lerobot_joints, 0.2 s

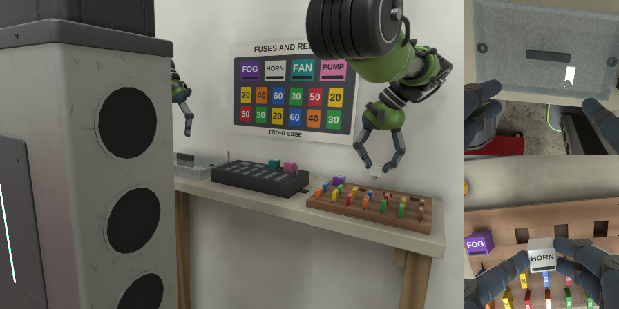R joints 15 8 80 39 -97 78, 502 -261 940, 0 0 -100, -2 -100 0, 21, tips 0 -18 144, 12 19 146, -12 19 146. L joints 27 -4 103 38 -112 72, 405 311 986, 4 1 -100, -1 -100 -1, 80, tips 0 50 145, 12 -48 147, -12 -48 147. Torso joints 834. Base. Camera -296 -344 1118, 83 52 -22, 54 -84 1
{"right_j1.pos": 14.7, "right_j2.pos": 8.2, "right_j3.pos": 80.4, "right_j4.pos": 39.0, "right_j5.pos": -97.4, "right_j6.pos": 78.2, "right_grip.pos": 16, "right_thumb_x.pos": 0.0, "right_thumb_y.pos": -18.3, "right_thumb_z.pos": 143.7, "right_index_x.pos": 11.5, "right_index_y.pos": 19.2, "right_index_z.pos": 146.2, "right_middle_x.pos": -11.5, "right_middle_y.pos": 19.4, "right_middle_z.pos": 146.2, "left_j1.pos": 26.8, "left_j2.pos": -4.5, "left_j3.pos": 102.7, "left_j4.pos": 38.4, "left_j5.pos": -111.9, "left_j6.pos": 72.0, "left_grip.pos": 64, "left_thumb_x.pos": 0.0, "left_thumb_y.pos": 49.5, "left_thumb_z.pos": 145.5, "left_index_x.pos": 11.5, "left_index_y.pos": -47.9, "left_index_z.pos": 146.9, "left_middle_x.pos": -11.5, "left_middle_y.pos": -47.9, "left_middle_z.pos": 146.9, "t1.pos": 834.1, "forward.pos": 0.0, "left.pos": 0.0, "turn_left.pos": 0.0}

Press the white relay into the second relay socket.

{"right_j1.pos": 6.5, "right_j2.pos": 6.0, "right_j3.pos": 87.1, "right_j4.pos": 39.4, "right_j5.pos": -95.9, "right_j6.pos": 87.6, "right_grip.pos": 4, "right_thumb_x.pos": 0.0, "right_thumb_y.pos": 9.6, "right_thumb_z.pos": 128.9, "right_index_x.pos": 11.5, "right_index_y.pos": -6.7, "right_index_z.pos": 135.2, "right_middle_x.pos": -11.5, "right_middle_y.pos": -5.0, "right_middle_z.pos": 135.7, "left_j1.pos": 26.8, "left_j2.pos": -4.5, "left_j3.pos": 102.7, "left_j4.pos": 38.4, "left_j5.pos": -111.8, "left_j6.pos": 72.0, "left_grip.pos": 64, "left_thumb_x.pos": 0.0, "left_thumb_y.pos": 49.2, "left_thumb_z.pos": 146.1, "left_index_x.pos": 11.5, "left_index_y.pos": -48.3, "left_index_z.pos": 147.0, "left_middle_x.pos": -11.5, "left_middle_y.pos": -48.3, "left_middle_z.pos": 147.0, "t1.pos": 834.1, "forward.pos": 0.0, "left.pos": 0.0, "turn_left.pos": 0.0}
